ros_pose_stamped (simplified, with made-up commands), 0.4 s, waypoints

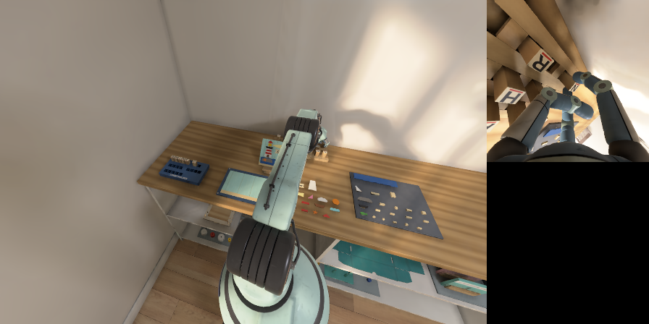R -222 -780 45, -46 -37 -81, -76 -30 57, 27, tips 0 29 102, 16 9 150, -16 9 150. Base. Head -73 46. Camera -8 133 728, 20 -67 -72, -96 -28 0
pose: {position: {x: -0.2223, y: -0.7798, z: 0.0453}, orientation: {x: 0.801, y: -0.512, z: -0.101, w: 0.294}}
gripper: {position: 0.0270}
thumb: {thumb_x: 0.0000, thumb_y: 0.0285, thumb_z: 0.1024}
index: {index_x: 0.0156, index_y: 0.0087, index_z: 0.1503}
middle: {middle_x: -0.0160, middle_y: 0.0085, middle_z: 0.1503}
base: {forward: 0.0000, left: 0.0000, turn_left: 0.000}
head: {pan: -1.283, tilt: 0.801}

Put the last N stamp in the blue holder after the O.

pose: {position: {x: -0.2223, y: -0.7798, z: 0.0653}, orientation: {x: 0.802, y: -0.511, z: -0.104, w: 0.291}}
gripper: {position: 0.0120}
thumb: {thumb_x: 0.0000, thumb_y: 0.0284, thumb_z: 0.1017}
index: {index_x: 0.0102, index_y: 0.0069, index_z: 0.1486}
middle: {middle_x: -0.0111, middle_y: 0.0078, middle_z: 0.1495}
base: {forward: 0.0008, left: 0.0000, turn_left: 0.000}
head: {pan: -1.281, tilt: 0.800}
